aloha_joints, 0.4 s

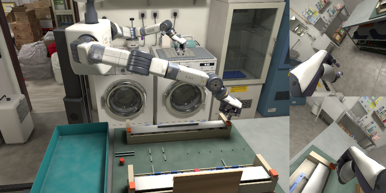R joints 93 29 -120 45 108 -34 1, 785 -298 117, 3 -5 -100, 97 22 2, 0, tips 21 44 80, 17 47 124, 6 43 74, -10 40 66, -22 38 59. L joints 34 70 -23 110 69 -65 10, 552 370 214, 11 1 -99, -94 31 -11, 7, tips 15 -31 124, 15 -62 125, 6 -43 74, -10 -40 66, -22 -39 59. Torso joints 778. Camera 522 -1235 717, -13 87 -47, 99 14 -1
[0.599, 1.217, -0.402, 1.919, 1.197, -1.140, 0.170, 0.07, 0.015, -0.031, 0.124, 0.015, -0.062, 0.125, 0.006, -0.043, 0.074, -0.010, -0.040, 0.066, -0.022, -0.039, 0.059, 1.616, 0.501, -2.088, 0.790, 1.888, -0.591, 0.018, 0.00, 0.021, 0.044, 0.080, 0.017, 0.047, 0.124, 0.006, 0.043, 0.074, -0.010, 0.040, 0.066, -0.022, 0.038, 0.059, 0.778]

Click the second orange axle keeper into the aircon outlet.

[0.600, 1.215, -0.403, 1.919, 1.195, -1.141, 0.170, 0.07, 0.015, -0.031, 0.124, 0.015, -0.062, 0.125, 0.006, -0.044, 0.074, -0.010, -0.040, 0.067, -0.021, -0.039, 0.059, 1.590, 0.503, -2.094, 0.796, 1.863, -0.548, 0.037, 0.00, 0.021, 0.044, 0.080, 0.017, 0.048, 0.124, 0.006, 0.043, 0.074, -0.010, 0.040, 0.066, -0.022, 0.038, 0.059, 0.778]
